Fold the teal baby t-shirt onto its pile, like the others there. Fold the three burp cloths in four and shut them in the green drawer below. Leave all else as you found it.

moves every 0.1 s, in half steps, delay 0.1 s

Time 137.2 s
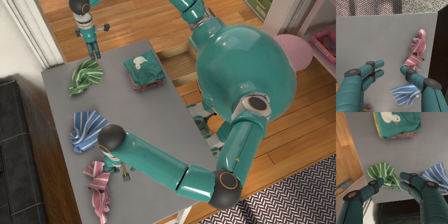C560 R428710441500600500533500406033t500474646i512525646m488525647e481643494 L468712318500600500406500467035t500527645i512475646m488475647e536662290

R499498502
R498494508499498502500
R494488515497496503500
R492484523495494505500
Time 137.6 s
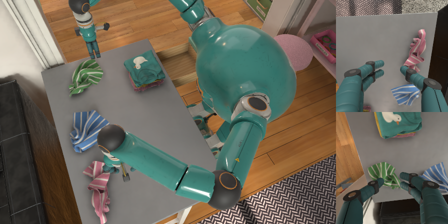C560 R427708443499600499534500406033t500474646i512525646m488525647e481643495 L468712318500600500406500467035t500527645i512475646m488475647e536662290

R490480530494494507500
R490476537494492507500e518498534
R489474543494490509500e521500539
R488472546493486511500e521508547
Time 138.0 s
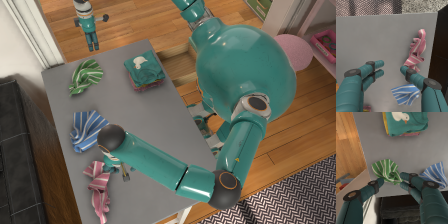C560 R425703450493600494540497408033t500474646i512525646m488525647e485643503 L468712318500600500406500467035t500527645i512475646m488475647e536662290

R488474553491484510500e523514554
R490476555489482511500e524518556
R491480556489480511500e523526560
R492484554488478513500e522534559
